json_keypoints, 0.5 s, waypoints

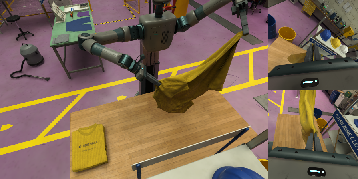R 619 -219 559, 36 71 -60, 93 -33 17, 5. L 667 231 850, 80 -17 -57, 31 -70 64, 4. Base. Camera 1207 -523 1248, -64 15 -75, 28 96 -4
{"right": {"points": [576.3, -304.3, 630.9, 607.7, -214.7, 556.5, 631.0, -222.9, 560.7]}, "left": {"points": [570.6, 251.3, 918.5, 670.6, 222.3, 857.6, 662.9, 239.4, 841.8]}, "base": [0.0, 0.0, 0.000]}

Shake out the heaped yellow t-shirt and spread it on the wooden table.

{"right": {"points": [570.0, -299.5, 727.8, 615.9, -236.2, 635.8, 639.2, -243.9, 646.0]}, "left": {"points": [559.7, 277.3, 878.9, 658.3, 264.3, 811.1, 647.4, 272.6, 796.6]}, "base": [0.0, -0.1, 0.000]}
